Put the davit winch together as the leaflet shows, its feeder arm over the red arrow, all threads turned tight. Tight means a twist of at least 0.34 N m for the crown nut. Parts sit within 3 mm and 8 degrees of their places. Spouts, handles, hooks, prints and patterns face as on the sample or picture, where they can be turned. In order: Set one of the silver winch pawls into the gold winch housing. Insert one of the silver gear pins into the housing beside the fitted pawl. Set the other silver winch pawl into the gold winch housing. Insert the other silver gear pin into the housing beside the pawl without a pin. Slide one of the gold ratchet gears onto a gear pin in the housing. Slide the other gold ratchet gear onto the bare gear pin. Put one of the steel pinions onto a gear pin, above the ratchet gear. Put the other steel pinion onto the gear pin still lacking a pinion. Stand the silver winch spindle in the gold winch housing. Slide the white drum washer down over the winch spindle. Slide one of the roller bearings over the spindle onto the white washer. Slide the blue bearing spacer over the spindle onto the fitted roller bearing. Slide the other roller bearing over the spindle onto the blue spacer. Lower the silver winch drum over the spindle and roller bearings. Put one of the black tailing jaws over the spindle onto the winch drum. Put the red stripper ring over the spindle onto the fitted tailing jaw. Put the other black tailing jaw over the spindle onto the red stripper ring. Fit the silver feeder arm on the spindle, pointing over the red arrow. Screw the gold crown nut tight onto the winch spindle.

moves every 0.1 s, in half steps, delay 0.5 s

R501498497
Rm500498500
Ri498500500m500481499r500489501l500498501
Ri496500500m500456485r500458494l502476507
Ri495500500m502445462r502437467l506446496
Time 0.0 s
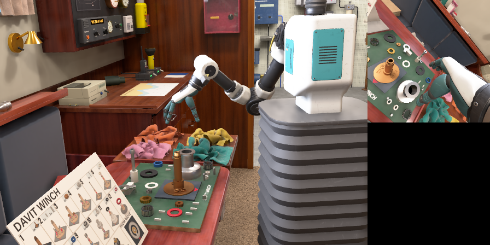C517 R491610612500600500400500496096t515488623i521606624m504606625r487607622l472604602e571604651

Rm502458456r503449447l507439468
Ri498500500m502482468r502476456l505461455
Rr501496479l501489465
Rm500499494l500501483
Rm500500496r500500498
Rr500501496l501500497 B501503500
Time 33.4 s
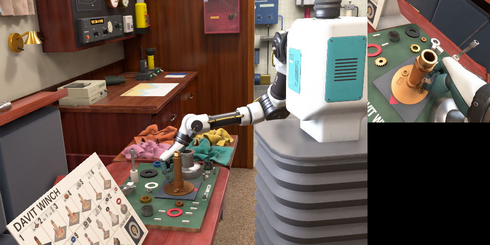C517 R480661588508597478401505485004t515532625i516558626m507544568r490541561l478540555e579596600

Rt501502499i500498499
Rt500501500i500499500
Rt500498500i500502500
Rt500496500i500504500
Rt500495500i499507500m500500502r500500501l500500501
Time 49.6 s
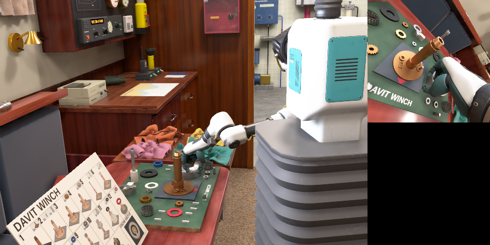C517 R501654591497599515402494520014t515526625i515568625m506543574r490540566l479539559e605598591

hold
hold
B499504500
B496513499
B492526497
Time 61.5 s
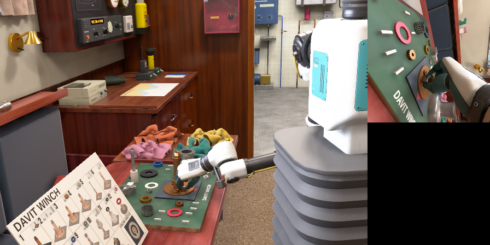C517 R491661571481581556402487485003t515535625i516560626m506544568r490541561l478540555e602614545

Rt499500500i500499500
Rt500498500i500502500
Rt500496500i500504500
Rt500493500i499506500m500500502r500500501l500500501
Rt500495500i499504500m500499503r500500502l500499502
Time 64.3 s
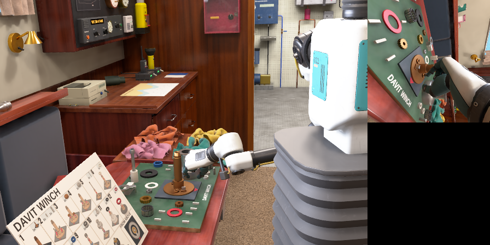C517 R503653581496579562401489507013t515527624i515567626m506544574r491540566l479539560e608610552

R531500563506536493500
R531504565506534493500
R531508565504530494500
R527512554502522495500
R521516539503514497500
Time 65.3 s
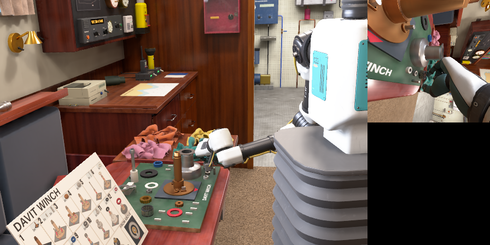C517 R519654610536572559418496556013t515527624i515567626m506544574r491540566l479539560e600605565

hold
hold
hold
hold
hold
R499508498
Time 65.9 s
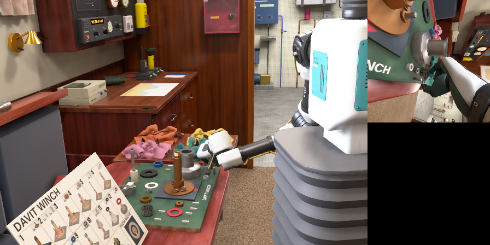C517 R520657611538572558419496558013t515527624i515567626m506544574r491540566l479539560e600605565

R502518499
R502524499500502500500
R499522498
R497514497
hold
R499498498
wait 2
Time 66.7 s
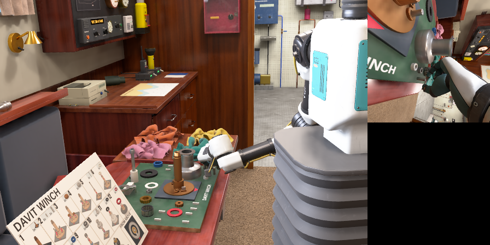C517 R521661612539572558419496559013t515527624i515567626m506544574r491540566l479539560e599607563

Rt500505500i500495500
hold
Rt500505500i500494500
Rt500504500i500494500
Rt500504500i500494500
Rt500504500i501494500
Rt500504500i501494500
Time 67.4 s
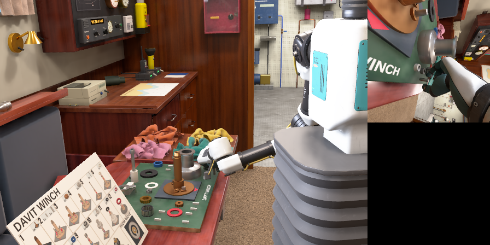C517 R520662611539572558419496559007t515531624i515563626m506544574r491540566l479539560e599607562

Rt500501500i500497500
Rt501505498i501493497l500500499
Rt501511496i502488495m500500497r500500497l500500498
Rt502515495i503486494l501500497
Rm500500497
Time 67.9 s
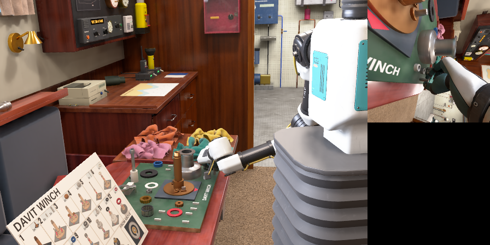C517 R520662611539572558419496559000t515535625i516556627m506544574r491540566l479539560e599607562

Rm500500497r500500497l501501497
Rm500500497
Rm500500497r499500497l500500498
Rm500500497r499500497l500500498
hold
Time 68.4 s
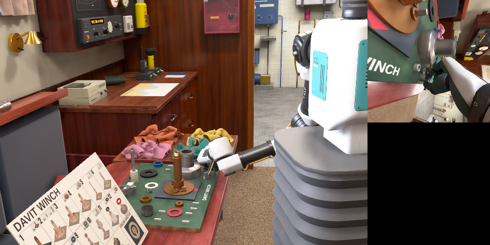C517 R520662612539572558419496559000t515536624i517555626m506544571r491540563l479539557e599607562

R499496498m500500497r500501497l500501498
R499488498
R499480498t502514495m500500497l500501498
R503478497
R505480491t503514495m500501498r500502499l500501499
R509480475501502502500
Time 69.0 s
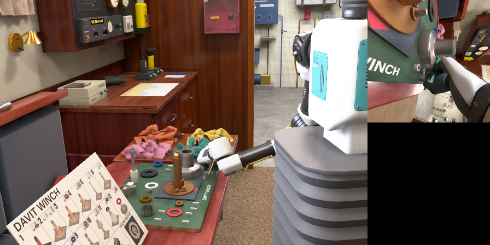C517 R520662611539572558419496559000t515536624i518555626m506544565r490540558l479540553e599607562

R511478459503504501500
R502468438501508502500
R486452426501510502500
R469440420501512502500
R458436420503512501500
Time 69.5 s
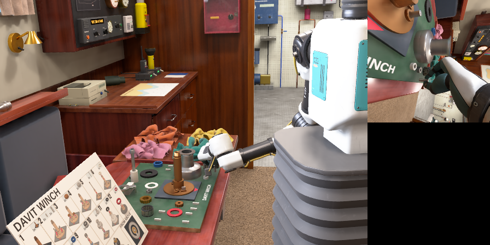C517 R521658610539572558420496559000t516537624i518555626m506545563r490542556l478541551e601606563

R450434421503512501500
R444436424501510502500
R437442427501510502500
R430452432501508502500
R425466436501506502500
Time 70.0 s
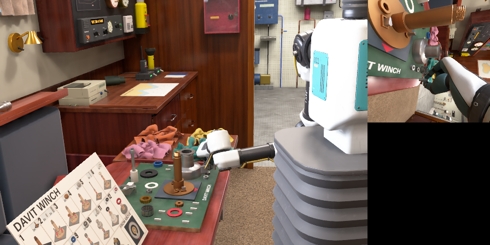C517 R516645590542572555425493566000t516537624i518555626m506545562r490542556l478541551e595614549

R424484443501506502500
R428508457
R436532471500504500500
R447560487
R456578499501502502500
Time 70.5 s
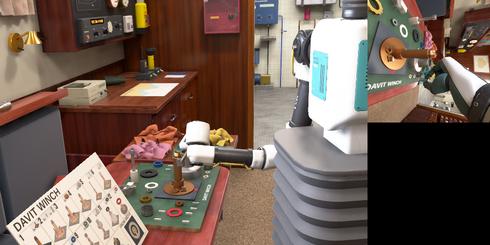C517 R501634575545573552430492571000t516537624i518555626m506545562r490542556l478541551e574617529

R468578507501502502500
R480568510
R490548508
R498530505
R500510500t504514495
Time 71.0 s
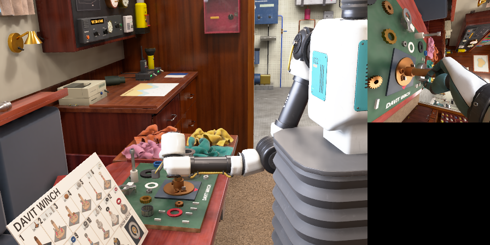C517 R486645568547572551433491573000t516537624i518555626m506545562r490542556l478541551e559613522

hold
hold
hold
hold
hold
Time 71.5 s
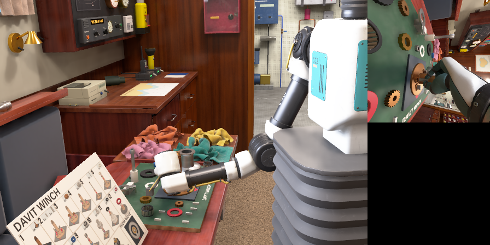C517 R483656570547572551433491574000t516537624i518555626m506545562r490542556l478541551e556612523

R502496499
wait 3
R502496499
hold
hold
R501498497501500497500t501513495
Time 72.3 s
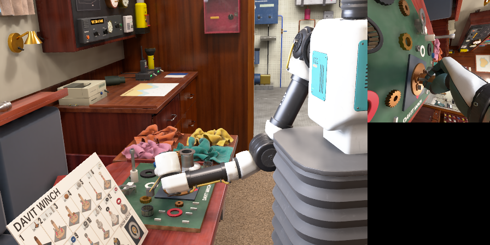C517 R483656570546572551433491574000t517537624i518555626m506545562r490542556l478541551e556612523

R503498497502500495500
R503498497501500493500
R503500497501500491500
R501500497
R502502499
R502502499
R502502499
R501502497
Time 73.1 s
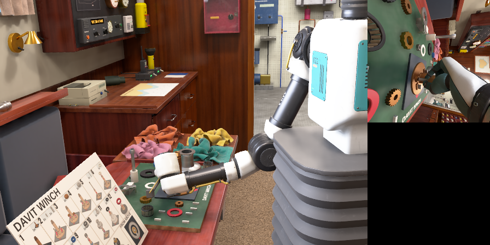C517 R483657570550569552433494574000t517537624i518555626m506545562r490542556l478541551e554612523

R501502497
hold
hold
R502500499
hold
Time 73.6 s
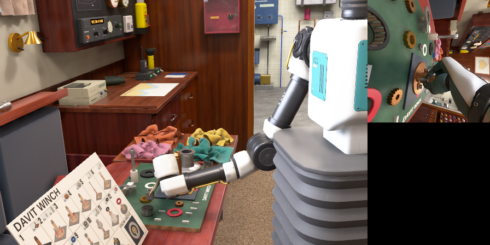C517 R483658570550569552433494574000t516537624i518555626m506545562r490542556l478541551e554611523

hold
Rt501507498i500493497
R504500498500498500500t501500500i500499500
Rt500498500i500502500
R504498498500498500500t500496500i500504500
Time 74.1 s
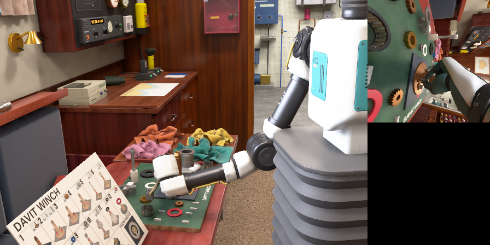C517 R483658570550569552433494574000t516537624i518555626m506545562r490542556l478541551e554611523

R501492497500500500500t500490500i499511499m500500502r500499502l500499501
R501484497498502501500t500490500i499512499m500497504r500497503l501497503
R501476497495502504500t500494501i499507500m500500506r500498506l501498505
R504472498493502509500i499502500m500500506r500499504l500499503
R510474494488500514500m500500506r500500503l500500502
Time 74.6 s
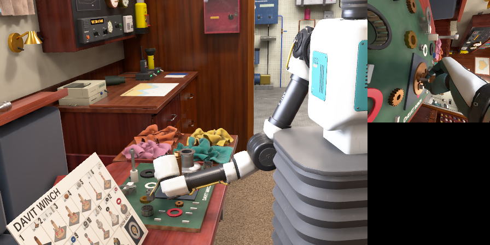C517 R483658570550569552432494573003t516534624i517559626m506545562r490542556l478541551e554612523

R517476489484498518500m500500502r500500502l501499502
R519484483484498518500m500500502r500500502l501500502
R519494483486500514500m500500502r500500502
R512504486493500509500m500500502r500500502l500500502
R506508493m500500502r500500502
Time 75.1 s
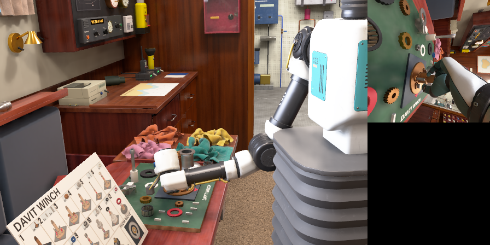C517 R484654570547574548433494574015t515526625i516568625m506544570r490540562l478539555e557613523

R500510496m500500502
R501512497l500501501
R503514497
R506518498
R507522497497500499500i500497500
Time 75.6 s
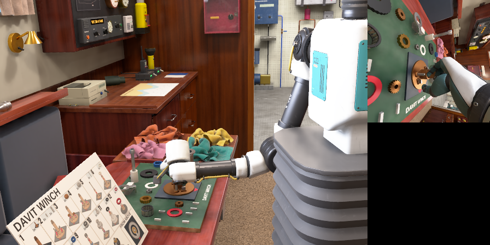C517 R487654566538583541433494574015t516526625i516568625m507543573r490540565l479538559e565615524

R507522495i501496500
R507522495i501495500
R507522497
Ri501493500
hold
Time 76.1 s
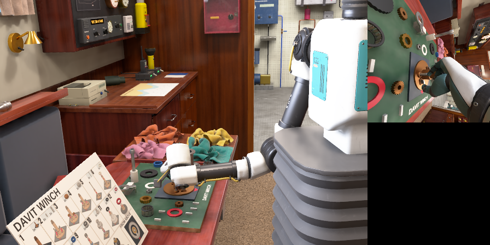C517 R486656567537583542433492574016t516526625i514570625m507543574r490540566l479539560e565615524

Ri502493499
Ri502493499
Ri502492499
Ri502492499
R508522494i502491499
R510522492i502491498
R509522490
R509522490i503490498
R509522490
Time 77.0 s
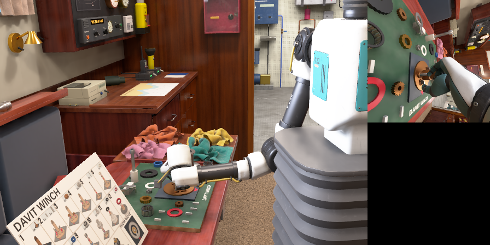C517 R486656567536583543433491574015t516526625i514569626m507543574r490540566l479539560e565615523

hold
R508522492i503490498
hold
hold
R507512495t500495500i503496499
R505504496t500493500i503500500
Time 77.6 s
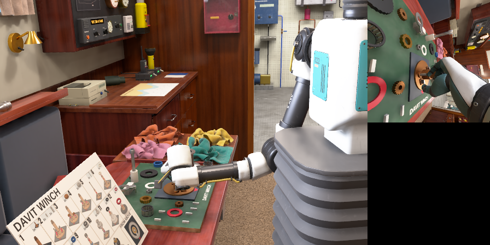C517 R487656566536583543433491574015t516526625i515568625m507543574r490540566l479539560e565615523

R500494496i503501500
R494488492i502502500
R490484487497500499500i501503500
R489480483496500502500i499504500
R493484483492500508500i498504500
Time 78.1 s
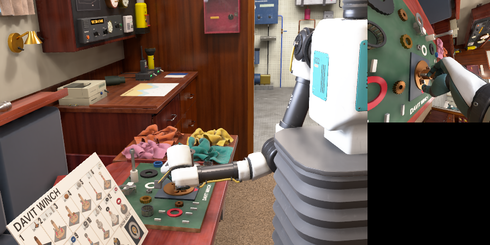C517 R487656566536583542433492574017t515524625i515568625m507543574r490540566l479539560e565615523

R498488484486500514500i498503500
R504494483480500519500
R506496482475498523500
R508498484472498527500
R506500484471500529500
